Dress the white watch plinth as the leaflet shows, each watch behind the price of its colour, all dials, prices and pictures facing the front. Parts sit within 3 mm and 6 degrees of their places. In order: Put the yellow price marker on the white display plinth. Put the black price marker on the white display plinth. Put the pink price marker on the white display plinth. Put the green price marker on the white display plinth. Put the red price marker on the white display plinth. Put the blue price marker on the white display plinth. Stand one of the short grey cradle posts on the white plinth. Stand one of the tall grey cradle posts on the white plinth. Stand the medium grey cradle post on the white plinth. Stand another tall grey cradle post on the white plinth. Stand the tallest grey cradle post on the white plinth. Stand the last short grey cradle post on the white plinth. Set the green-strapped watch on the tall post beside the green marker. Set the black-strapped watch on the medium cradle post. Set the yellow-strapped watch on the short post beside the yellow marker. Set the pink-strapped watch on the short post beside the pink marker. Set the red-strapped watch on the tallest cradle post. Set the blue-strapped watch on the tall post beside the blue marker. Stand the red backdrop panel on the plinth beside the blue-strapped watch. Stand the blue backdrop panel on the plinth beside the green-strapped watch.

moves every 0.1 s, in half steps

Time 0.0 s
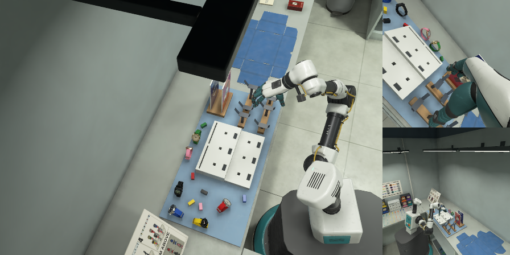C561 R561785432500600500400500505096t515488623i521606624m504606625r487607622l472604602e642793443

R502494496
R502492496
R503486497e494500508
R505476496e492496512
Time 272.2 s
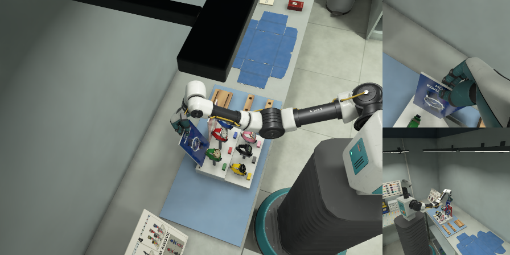C561 R473787400525592468409533524000t515540625i521556626m504555625r487554622l473552610e557764395

R498502501
hold
hold
hold
hold
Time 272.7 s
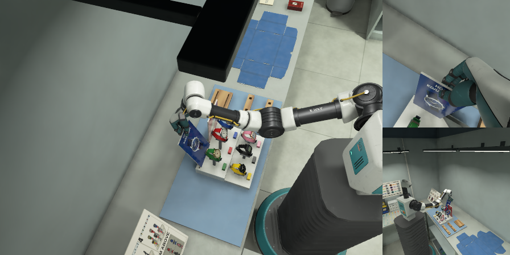C561 R473787400525591467409534525000t515540625i521556626m504555625r487554622l473552610e556763396

R499498498502502499500
R497500500t499517493l500499499
R497500500
R497500500
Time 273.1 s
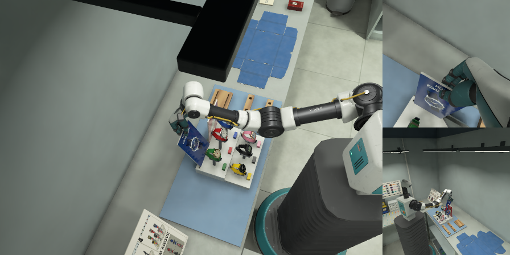C561 R472788400526591468410535526000t515540625i521556626m504555625r487554622l472551609e556762396

R497498500
R497498500
hold
R500498500
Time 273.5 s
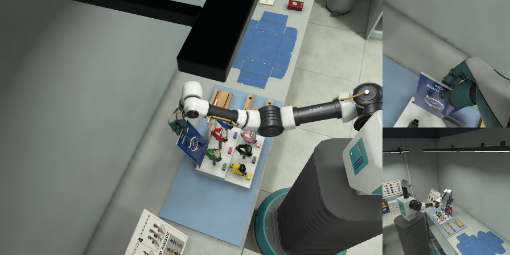C561 R471788401526591468410535526000t515540625i521556626m504555625r487554622l472551609e555761396

R500498500
R502498499501500502500
R510494494504498507500
R524490488506498513500t499516494i499489495r501498499
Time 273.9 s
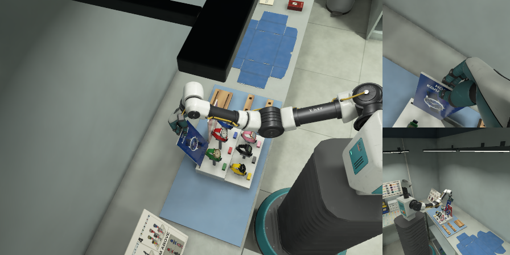C561 R471788401523592469409531526000t515540625i521556626m504555625r487554622l472551609e556763396

R537486481507498520500
R547484478508498525500
R556486476511498528500
R562488473512498532500
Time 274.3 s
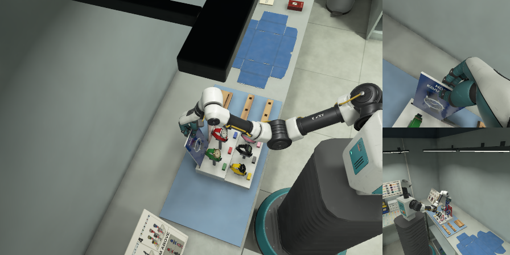C561 R481786397505597476404511526000t515540625i521556625m504554625r487553621l472551609e565778390

R565494471512496532500
R560496472512496529500
R537498481508498519500
R515498493
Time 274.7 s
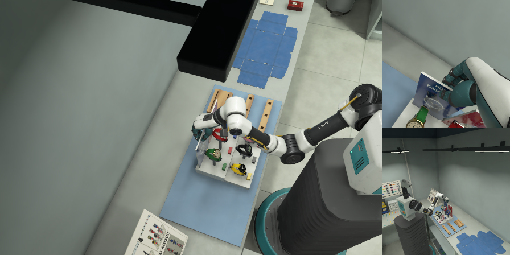C561 R490786393487598483403492525000t515540625i521556625m504554625r487553621l472551609e578791381

hold
hold
R502496499
hold
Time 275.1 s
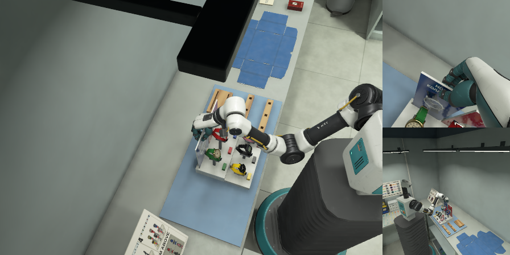C561 R489786393488598483403493525000t515540625i521556625m504554625r487553621l472551609e578791381

hold
R503494497
hold
hold
hold
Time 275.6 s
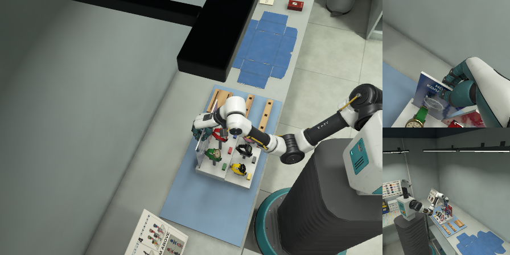C561 R490786393488598483403493525000t515540625i521556625m504554625r487553621l472551609e577791381

R499498493498500501500
R498498486498498501500
R498500486498498501500
R499498490498498501500
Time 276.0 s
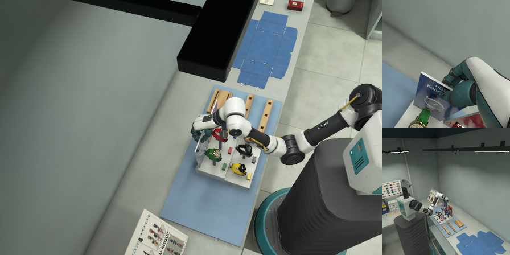C561 R489786391488598482403492524000t515540625i521556625m504554625r487553621l472551609e578791380

R502500499496500501500
R505500506494500502500r500500501l501500500
R508500509494500502500
R508500509494500502500
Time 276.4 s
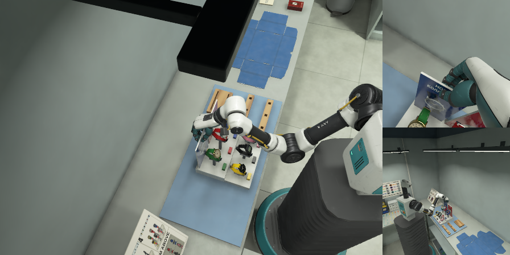C561 R489787393487597478403492524000t515540625i521556625m504554625r487553622l473552609e578792382

R506502510494500502500r500498499
R506500510495500504500
R505498506497500503500
Rl499500500
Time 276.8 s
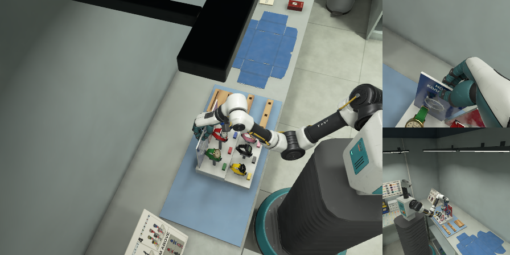C561 R490787395485596475403491524000t515540625i521556625m504554625r487553622l473552609e580794386

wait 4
R502498499
hold
hold
hold
R503500500500504500500
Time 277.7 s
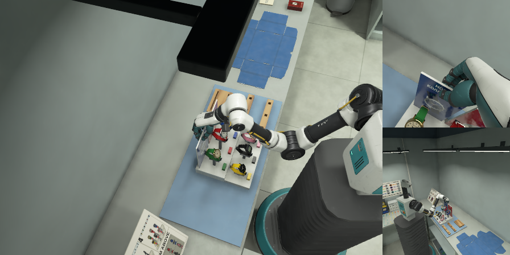C561 R490788395485596475403491525000t515540625i521556625m504554625r487553622l472552609e580794386

R503502500499508498500
R503504500499510498500
R504504499497510500500
R506506500500510500500
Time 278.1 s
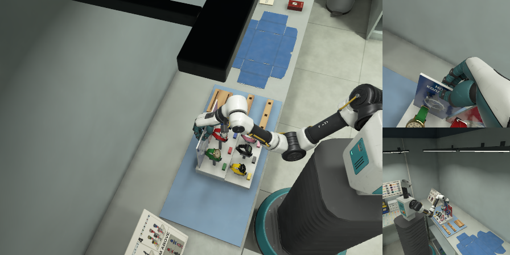C561 R490789395484595475405493531000t514540625i520555625m504554625r487554622l472553609e581795385

R503504500500510500500
R502502499499508498500
Rt500517494i500491497l501498499
hold
hold
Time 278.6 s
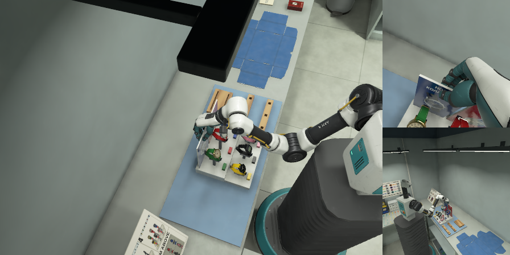C561 R490790396484595475407494535001t514539625i521555625m504555625r487554622l472554610e581795384

Rt500509497i500496498m500499499r500498499l501499500
Rt500501500i499500500m500500501r500501500l500500501
Rt500498500i499502500m500502500r500502500l500502500
Rt500496500i500504500m500504500r500504500l500501499
Rt500493499i500507500m500507499r500508500l500510499
Rm500505500r500506500l500508500
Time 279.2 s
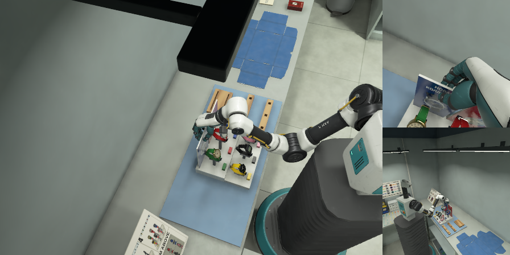C561 R490790396484595475407494535011t514534625i521560625m504560625r487560622l472559609e581795384

Rt501497499i500502500r501504500l500507500
R503496497
hold
hold
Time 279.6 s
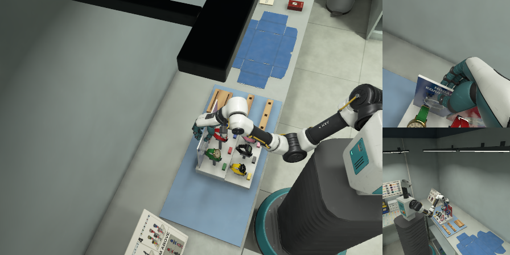C561 R490790396484595475407493535014t515532624i521561625m504561625r488562622l472563609e581795384

hold
Rr500499499
R502488499t500488500i500513500m500512500r500510499l500511500
R502472499t500476500i500525500m500522500r500524500l500523501
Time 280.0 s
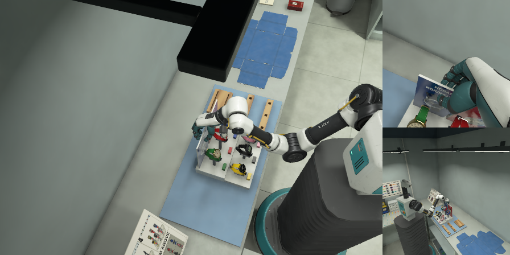C561 R490789396484595475407493535025t515527624i521567625m504567625r488567621l472569609e581795384

R503458500t500474500i500527500r500523501l500523500
R505454503m500518500l500517498
R510450518r500508499
R517448538498500501500r500505499l500503499
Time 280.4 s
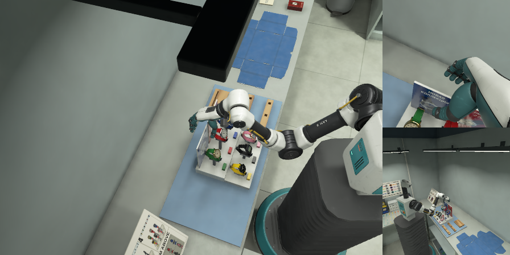C561 R491780398484595475407493535069t515505624i521589625m504589626r488588622l472591609e577791386

R525446560l500501500
R531446576
R532446580
R534446582
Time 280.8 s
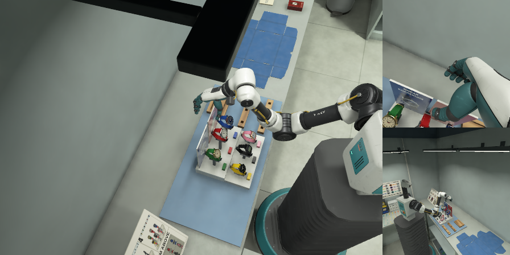C561 R497769415483595474407493535070t515504624i521589625m504589626r488590621l472591609e575789405

R534446579
R534446576
R529452565502500499500
R525462550
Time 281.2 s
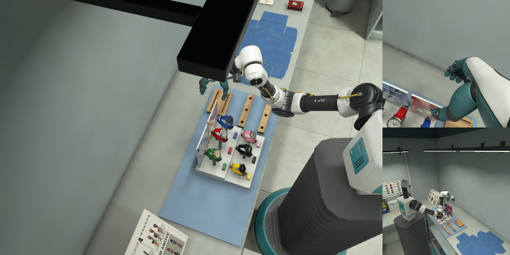C561 R503760430484595475407494535070t515504624i521589625m504589626r488590621l472591609e578783429

R516476531
R508486512
hold
hold
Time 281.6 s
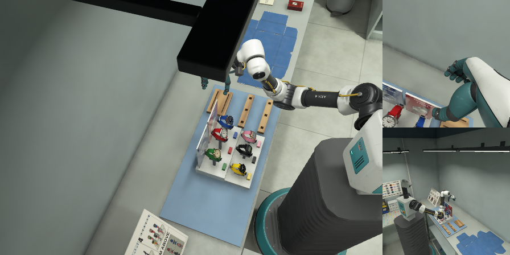C561 R505758433484595475407494535070t515504624i521589625m504589626r488590621l472591609e580780435

R502498496
hold
hold
hold
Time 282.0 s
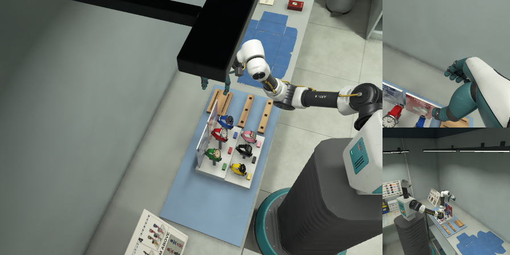C561 R505758433484595475407494535070t515504624i521589625m504589626r488590621l472591609e580780435

hold
hold
hold
hold
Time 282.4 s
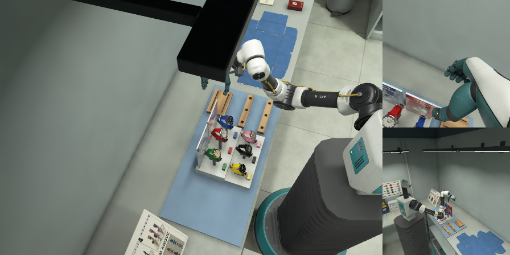C561 R505758433484595475407494535070t515504624i521589625m504589626r488590621l472591609e580780435

hold
hold
hold
hold
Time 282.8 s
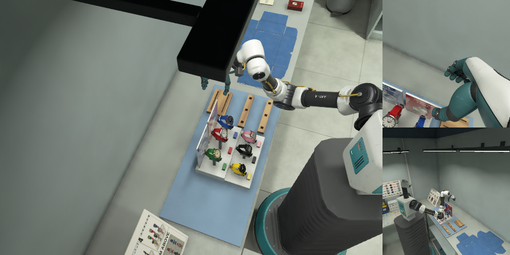C561 R505758433484595475407494535070t515504624i521589625m504589626r488590621l472591609e580780435

done
